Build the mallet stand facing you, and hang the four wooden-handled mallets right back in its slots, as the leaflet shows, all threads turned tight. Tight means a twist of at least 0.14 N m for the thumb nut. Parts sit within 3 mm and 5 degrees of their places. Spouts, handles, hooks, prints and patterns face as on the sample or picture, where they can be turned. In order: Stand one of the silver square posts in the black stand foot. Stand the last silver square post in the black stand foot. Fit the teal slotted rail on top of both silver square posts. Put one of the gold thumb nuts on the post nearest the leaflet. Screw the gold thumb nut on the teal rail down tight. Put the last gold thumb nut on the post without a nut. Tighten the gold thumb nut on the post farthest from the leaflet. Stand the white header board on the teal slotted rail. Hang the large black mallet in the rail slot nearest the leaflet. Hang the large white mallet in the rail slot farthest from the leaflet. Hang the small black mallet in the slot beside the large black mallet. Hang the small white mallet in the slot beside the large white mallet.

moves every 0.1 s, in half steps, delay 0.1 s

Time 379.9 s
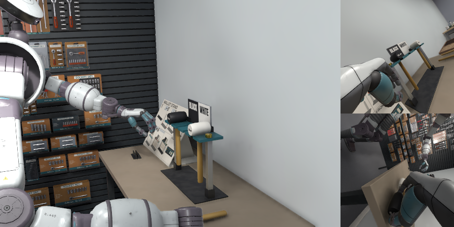C513 R514668512547576545442488580043t522513653i522598654m509554580e401606444 L469625698554582482421557525020t522462653i530422655m506422655e317558746

R499442506500502500500
R497426510502504503500
R495420521503506508500e502472479
R493428540507510512500e506480485
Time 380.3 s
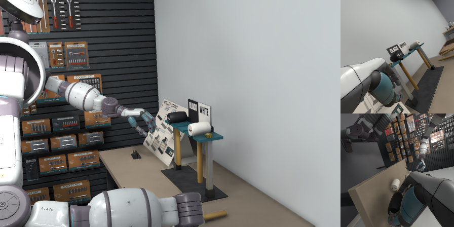C513 R513655515546577544444486582044t523513653i522598654m509556578e401602440 L469625698554582482421557525020t522462653i530422655m506422655e317558746

R491440559509514518500e506492495
R489452576513520525500e506506505
R489456586515522526500e507510510
R485464588514524529500e507514512
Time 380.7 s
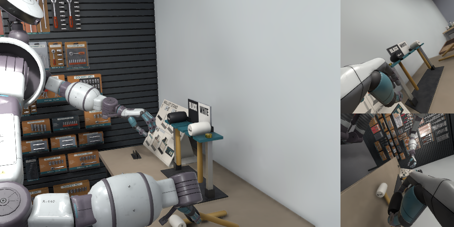C513 R511645529539581544458473587044t523513653i522598654m509556578e403601440 L469625698554582482421557525020t522462653i530422655m506422655e317558747

R487462587513524528500e508514514
R487462587515524526500e508512514
R487464587515524526500e511510514
R487464587514524529500e512510513
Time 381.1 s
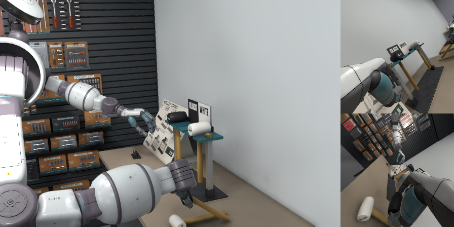C513 R509638546530584546480459589044t523513653i522597654m509556578e405603443 L469625698554582482421557525020t522462653i530422655m506422655e317558746

R487462587514524529500e515510514
R485464588515524526500e516510515
R485464588515524526500e519510516
R485464588515524526500e522508516
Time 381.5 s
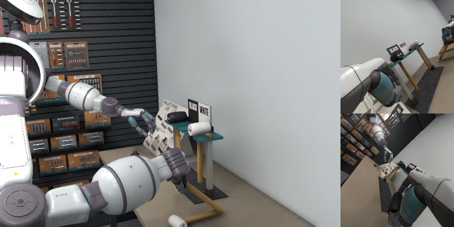C513 R506633561522585548501450587044t523513653i522597654m509556578e408604444 L469625698554582482421557525020t522462653i530422655m506422655e317558747

R487462587514524529500
R487462587514524529500
R487464587514524529500
R487466587515524526500
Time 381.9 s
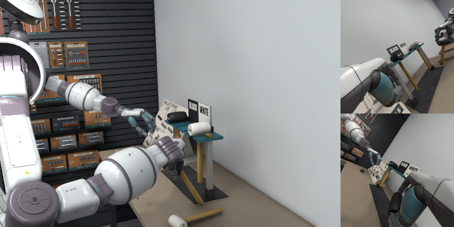C513 R503625581512584553529446579044t522513653i522597654m509556578e415605449 L469625698554582482421557525020t522462653i530422655m506422655e317558747

R487464587515524526500
R487464587513524528500e511554562
R487462587513526528500
R484464586513526528500
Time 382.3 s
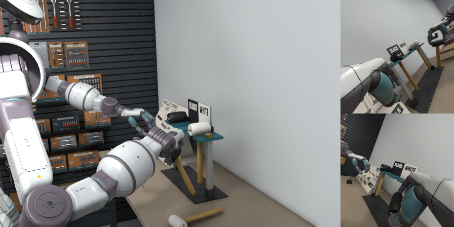C513 R500618599505580559552447567043t521513653i522597654m509556578e418614460 L469625698554582482421557525020t522462653i530422655m506422655e317558747

R486464585513526528500
R486464585513524528500
R487464587513524528500e482580630
R485464588513524528500
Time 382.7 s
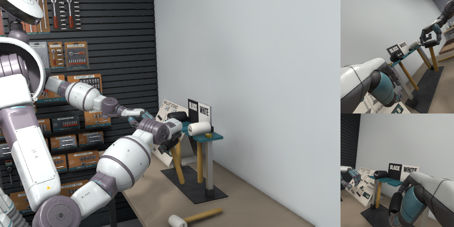C513 R498612614500576565570453554043t520513653i522597654m509556578e417626476 L469625698554582482421557525020t522462653i530422655m506422655e317558747

R484466586513526528500
R486464585513526528500
R486466582513524528500
R490468577511520524500
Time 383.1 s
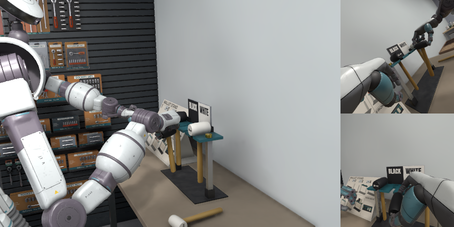C513 R495605634497568573588467535043t519513653i522597654m509556578e412641511 L469625698554582482421557525020t522462653i530422655m506422655e317558747

R496476565507516520500t504523498e497514597
R507480550505512514500e519498553
R515488531504508509500e530490517
R520494517e529490506
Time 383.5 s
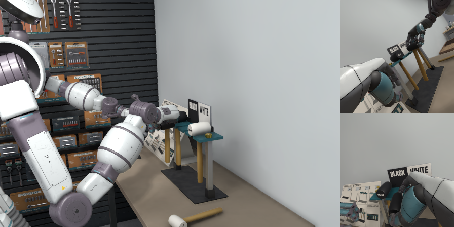C513 R496601645496565576594475525043t520513653i522597654m509556578e415642524 L469625698554582482421557524020t522462653i530422655m506422655e317558746

R518498507e518494504
R512496503e511496504
R506496501e504498502
Rt505523498i502481498e501500502
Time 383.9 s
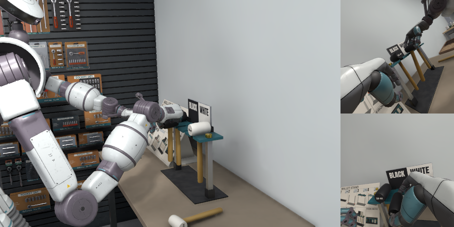C513 R499601646496565576594476525043t520513653i522597654m509556578e417641524 L469625698554582482421557525020t522462653i530422655m506422655e317558747

hold
hold
hold
R500496500
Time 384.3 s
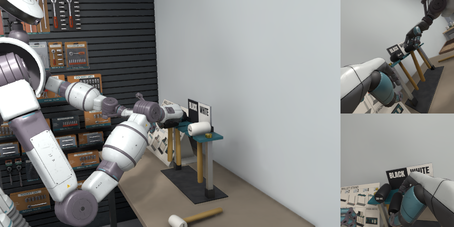C513 R499601646496565576594476525043t521513653i521598655m509556578e417641524 L469625698554582482421557525020t522462653i530422655m506422655e317558747

hold
hold
hold
R499496498497502500500
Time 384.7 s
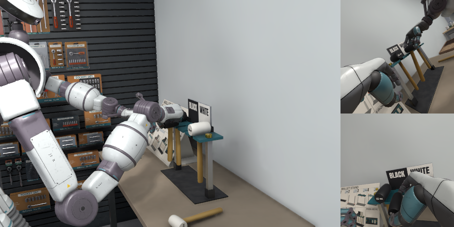C513 R499601646496565576594476525043t521513654i521598655m509556578e417641525 L469625698554582482421557525020t522462653i530422655m506422655e317558747

R500494500492502499500
R501492504482504496500
R502492506474504495500
R502490506471506494500
